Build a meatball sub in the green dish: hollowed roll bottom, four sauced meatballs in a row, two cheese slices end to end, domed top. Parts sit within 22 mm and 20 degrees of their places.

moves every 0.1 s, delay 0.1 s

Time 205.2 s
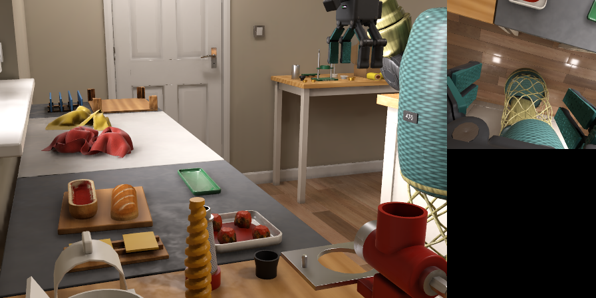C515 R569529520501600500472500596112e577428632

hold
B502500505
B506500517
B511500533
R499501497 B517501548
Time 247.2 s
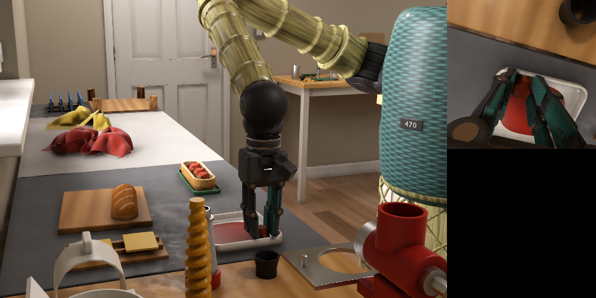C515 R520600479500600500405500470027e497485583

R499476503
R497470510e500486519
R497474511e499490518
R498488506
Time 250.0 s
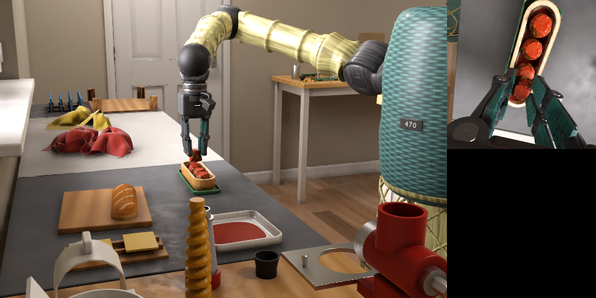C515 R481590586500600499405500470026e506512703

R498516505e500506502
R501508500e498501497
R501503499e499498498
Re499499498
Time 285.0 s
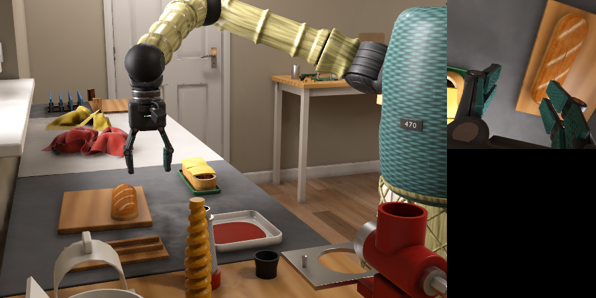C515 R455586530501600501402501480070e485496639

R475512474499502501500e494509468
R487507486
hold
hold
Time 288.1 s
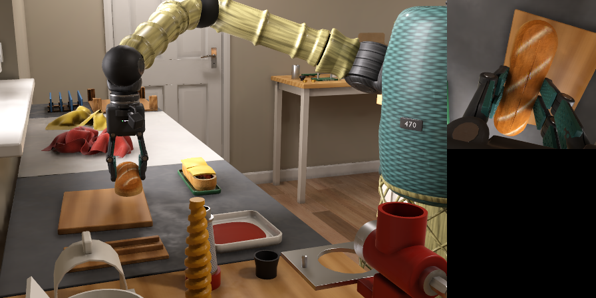C515 R449587524500600500402500480049e484496635

hold
R512495515
R524490531500499500500e507494538
R530489540500498500500e509496547
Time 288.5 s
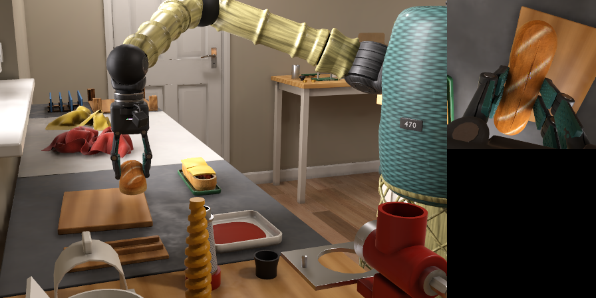C515 R453585531500600500402500479049e486495643

R531494541500498500500e509501547
R530498540501497500500e510503547
R531499540501497499500e511505546
R531499541500498499500e512509545
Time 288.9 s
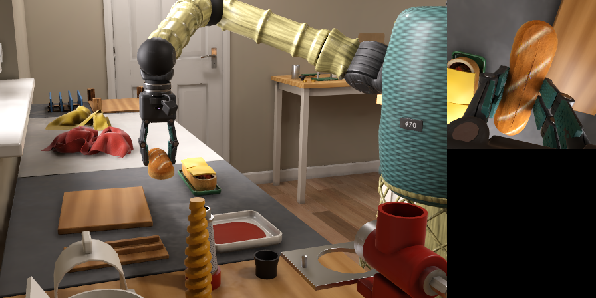C515 R466583548499600500403499475049e490496663

R531500541500498499500e514511546
R531502541501497499500e515514546
R531505540501497499500e515518544
R526512534e512520536
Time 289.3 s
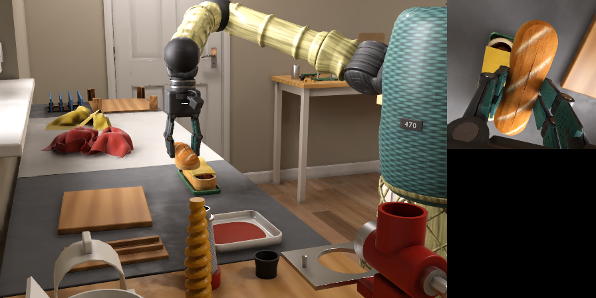C515 R479584566500600500404500472049e496502684

R520518526
R511519513
R504515504
R501508500
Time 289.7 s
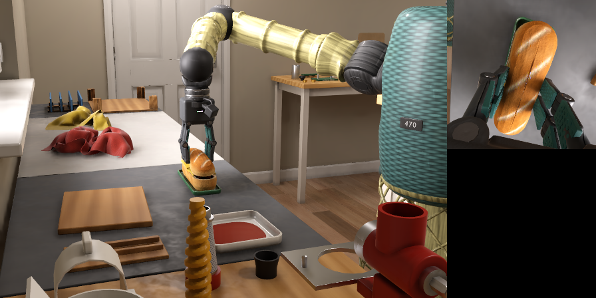C515 R485591574500600500404500472049e498507691

hold
hold
hold
R500500499500500500519
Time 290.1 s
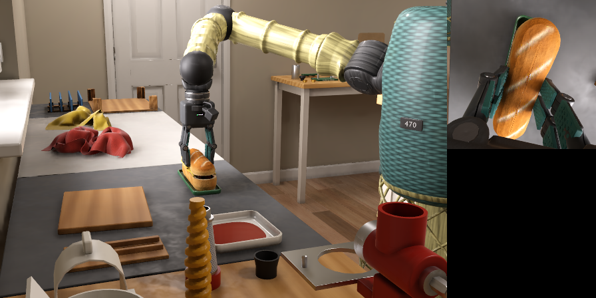C515 R485592574500600500404500472049e498508690

hold
hold
hold
R501496500
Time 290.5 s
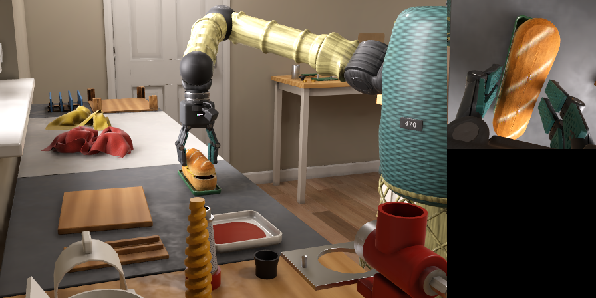C515 R485592574500600500404500472068e498508690

R501483500
R502468500
R508461501e507493509
R515461504e508496510
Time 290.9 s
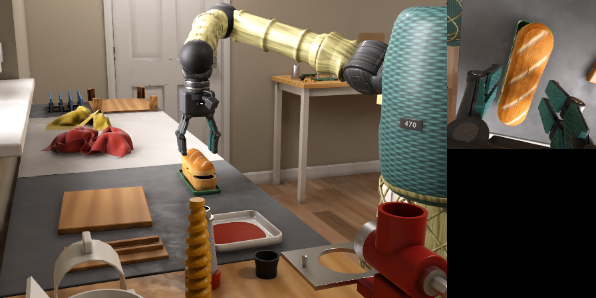C515 R486581574500600500404500472068e500505693

R523465507e509497513
R529470509e509499513
R532476510e509500514
R532481509e507502510
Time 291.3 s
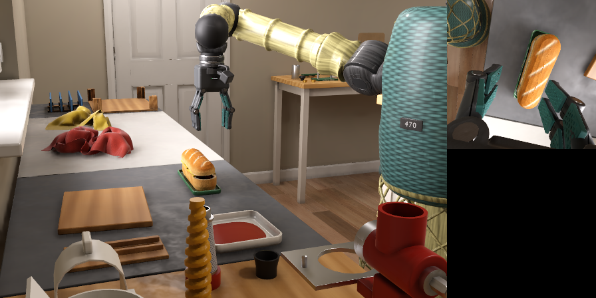C515 R497567578500600500404500472068e504505698

R520489506e504502506
R507497502
hold
hold
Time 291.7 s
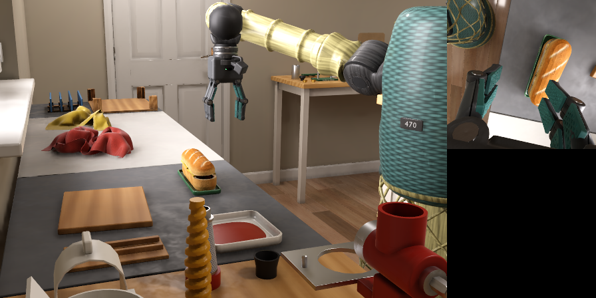C515 R502565580500600500404500472068e505505700

hold
hold
hold
hold
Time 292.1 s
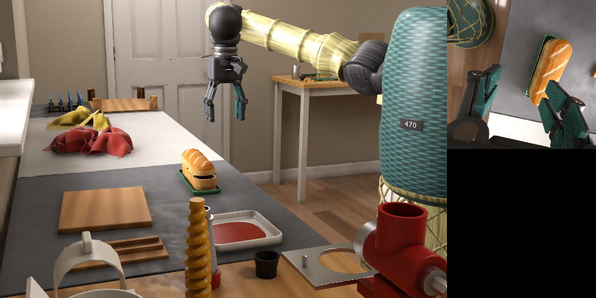C515 R502565580500600500404500472068e505505700

hold
hold
hold
hold
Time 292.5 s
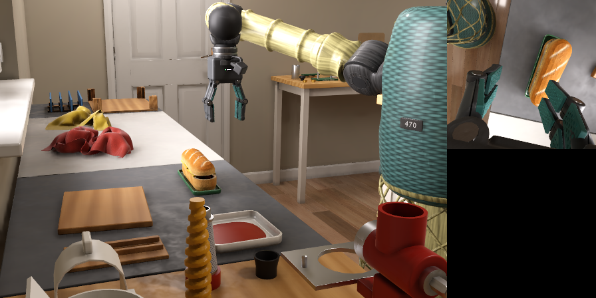C515 R502565580500600500404500471068e505505700

hold
hold
hold
hold
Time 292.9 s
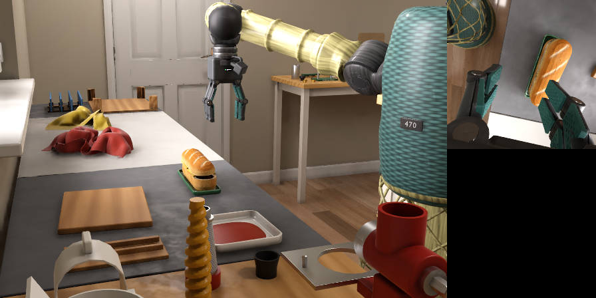C515 R502565580500600500404500471068e505505700

done
